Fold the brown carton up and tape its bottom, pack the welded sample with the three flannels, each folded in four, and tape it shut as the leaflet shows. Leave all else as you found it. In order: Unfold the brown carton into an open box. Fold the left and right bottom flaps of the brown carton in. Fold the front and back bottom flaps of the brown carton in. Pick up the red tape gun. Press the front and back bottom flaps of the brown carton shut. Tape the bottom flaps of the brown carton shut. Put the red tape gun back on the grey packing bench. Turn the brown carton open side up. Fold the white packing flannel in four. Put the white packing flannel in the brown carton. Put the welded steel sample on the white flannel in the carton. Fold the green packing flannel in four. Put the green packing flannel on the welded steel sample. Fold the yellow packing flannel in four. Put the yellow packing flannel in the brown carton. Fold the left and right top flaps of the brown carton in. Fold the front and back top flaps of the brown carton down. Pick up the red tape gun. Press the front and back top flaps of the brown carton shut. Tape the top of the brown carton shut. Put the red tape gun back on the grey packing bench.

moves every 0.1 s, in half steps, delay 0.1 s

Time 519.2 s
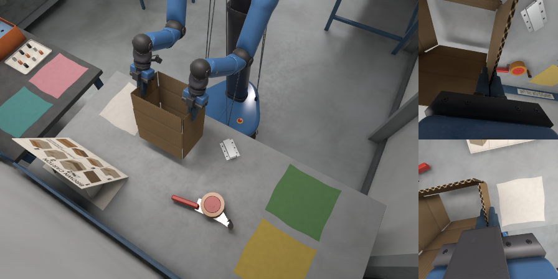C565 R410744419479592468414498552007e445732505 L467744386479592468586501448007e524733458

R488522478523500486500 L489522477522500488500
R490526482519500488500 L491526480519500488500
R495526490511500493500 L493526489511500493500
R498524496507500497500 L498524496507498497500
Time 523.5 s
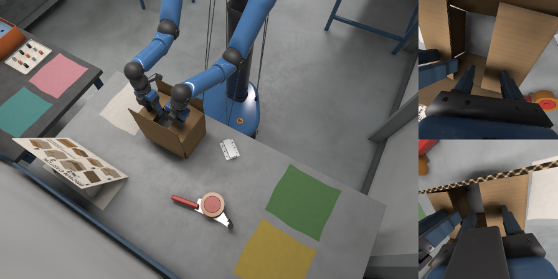C565 R424759404516596479417525550057e439721490 L446759391473596503583525450057e513723447

R502514497 L498514503
R502518497499500497500 L499518502
R502522497 L499522502503500499500
R502522497501500498500 L499522502504500498500
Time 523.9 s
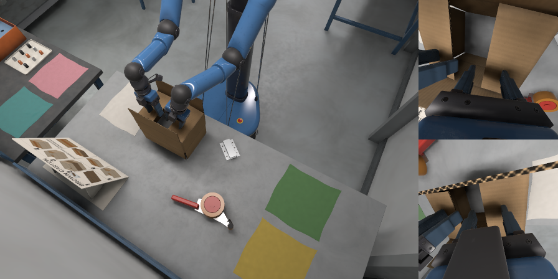C565 R424759404516597479417524550057e439720490 L446759391473596504583525450056e513723447

R501518498502500501500 L499520502502500497500
R501516498502498501500 L500516500500500496500
R501516498503498502500 L502516501
R501516498503500502500 L502516501499500497500
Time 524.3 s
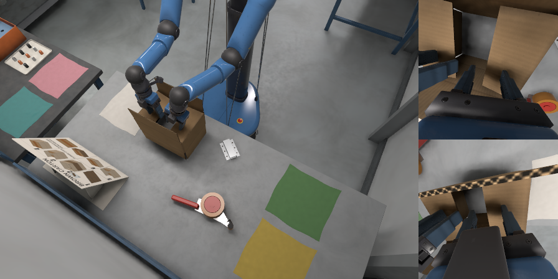C565 R424763404515597482416522550057e440720490 L446763391477597504584522450056e512722447

R500518500502500501500 L502518501500500496500
R498518499502500501500 L500518500500500496500
R498518499503500502500 L503518499500500496500
R500516500503500502500 L503518499500500496500
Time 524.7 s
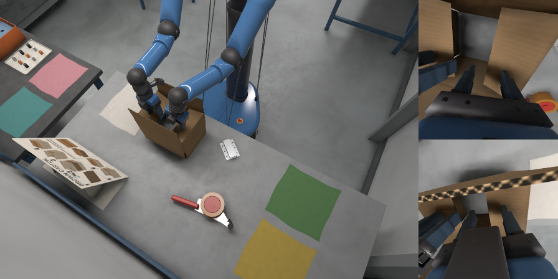C565 R424765404513598484416519551057e440720489 L446765391480598503584519449056e511722447

R500516500503498502500 L503516499502500497500
R500514500 L502514501502500497500
R498512499500500500500 L502512501
L502510501
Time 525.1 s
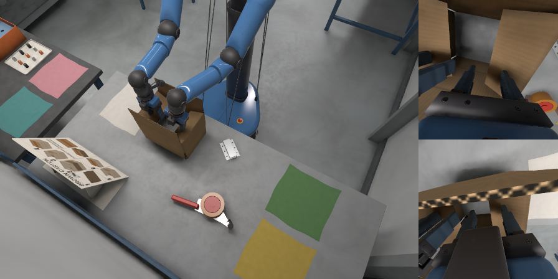C565 R423767404511599487415516550057e440719488 L447767390484599503585516449056e510721446

R500508500500500500500
hold
hold
hold
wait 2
